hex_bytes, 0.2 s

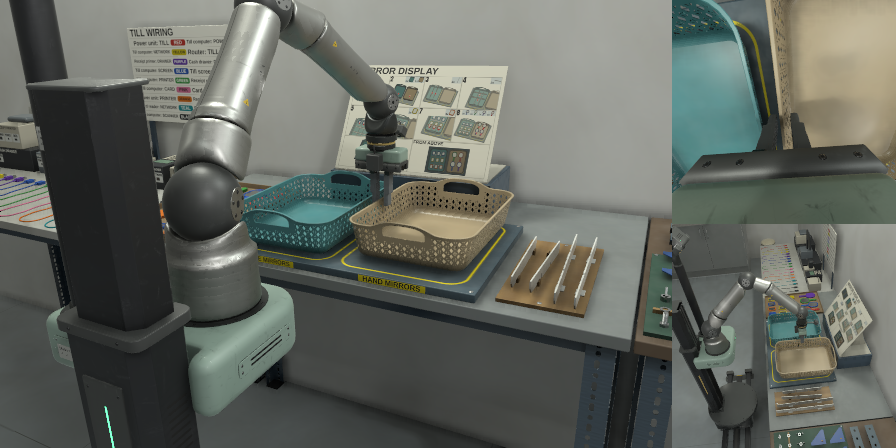R 90 400 1296, 0 100 0, 86 0 -50, 18. Base. Camera 479, -1 33 94, 100 4 0

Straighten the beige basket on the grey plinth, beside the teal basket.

800800800800800800FD4800800800
